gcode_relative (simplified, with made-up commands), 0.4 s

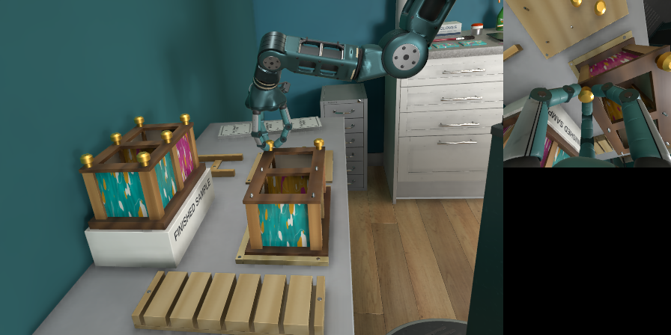R 345 364 155, 0 0 -100, -100 -2 0, 19, tips 0 -20 151, 14 8 150, -15 9 151. Base. Camera -560 735 525, 86 -30 -40, -37 -92 -11

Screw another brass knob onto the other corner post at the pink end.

G91 G1 X0.2 Y-0.2 Z-0.1 A-0.2 B0.1 C-44.5 S18.2
M100 (thumb) 0.0 -14.5 6.2
M100 (index) 15.0 8.6 9.2
M100 (middle) -16.3 9.0 9.9
